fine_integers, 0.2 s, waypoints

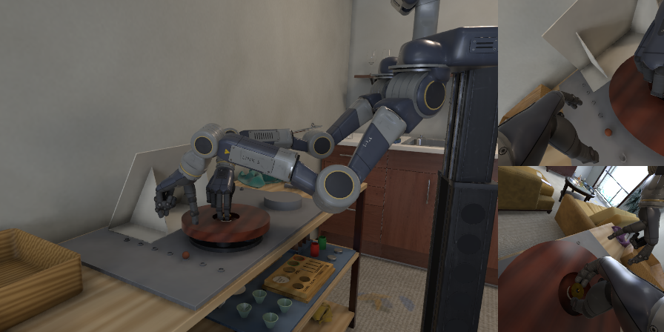R 570 117 88, 0 -1 -100, -4 100 -1, 27, tips 15 25 125, 24 68 125, 6 67 126, -10 40 66, -21 39 59. L 642 300 137, 0 0 -100, -95 32 0, 92, tips 15 7 124, 24 -101 126, 6 -101 125, -10 -40 66, -22 -39 60. Base. Camera 269 1132 455, 22 -96 -20, -97 -22 1
56963,11654,8772,625,-31389,155,2743,1515,2489,12464,2397,6755,12548,627,6710,12564,-1003,4040,6612,-2113,3915,5928,64194,29974,13700,18255,-25523,-6,9235,1505,665,12405,2376,-10054,12559,597,-10086,12503,-997,-3998,6581,-2165,-3933,5973,0,0,0

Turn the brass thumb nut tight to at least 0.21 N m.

56946,11714,8264,2816,-31273,36,1064,1615,3589,12264,2297,6355,12448,627,6310,12364,-1003,4040,6312,-2113,3915,5728,64192,29989,13687,18254,-25521,-16,9269,1497,679,12401,2382,-10047,12562,600,-10065,12504,-997,-4070,6607,-2103,-3911,5895,1,-6,2
